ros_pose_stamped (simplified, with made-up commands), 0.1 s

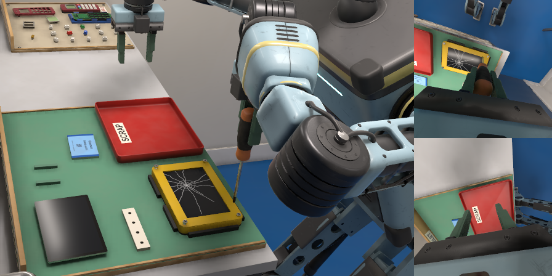R 417 -373 165, -1 -1 -100, -100 0 1, 56. L 321 51 205, 0 0 -100, -8 100 0, 29. Base. Camera 758 813 708, -36 -78 -52, -93 35 13
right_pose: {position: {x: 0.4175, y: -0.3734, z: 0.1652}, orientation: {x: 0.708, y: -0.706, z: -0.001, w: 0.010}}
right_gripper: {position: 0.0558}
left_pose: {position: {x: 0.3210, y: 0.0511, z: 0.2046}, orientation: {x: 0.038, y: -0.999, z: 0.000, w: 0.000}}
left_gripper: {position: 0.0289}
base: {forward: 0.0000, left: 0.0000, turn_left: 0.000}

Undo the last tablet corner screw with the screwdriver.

right_pose: {position: {x: 0.4175, y: -0.3735, z: 0.1648}, orientation: {x: 0.708, y: -0.706, z: 0.000, w: 0.010}}
left_pose: {position: {x: 0.3203, y: 0.0561, z: 0.2026}, orientation: {x: -0.192, y: -0.981, z: 0.000, w: 0.000}}
left_gripper: {position: 0.0000}
base: {forward: -0.0001, left: 0.0001, turn_left: 0.000}
